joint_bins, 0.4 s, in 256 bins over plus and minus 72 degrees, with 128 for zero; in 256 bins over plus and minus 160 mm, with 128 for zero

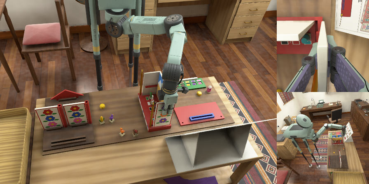R joints -56 109 93 79 74 93 -115, 789 173 918, -1 5 -100, 100 5 -1, 7. Torso joints 612. Base. Camera 1439 -100 1782, -66 14 -74, 15 99 5

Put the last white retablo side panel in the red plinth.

125 128 127 133 127 127 127 0 128 128 128 128
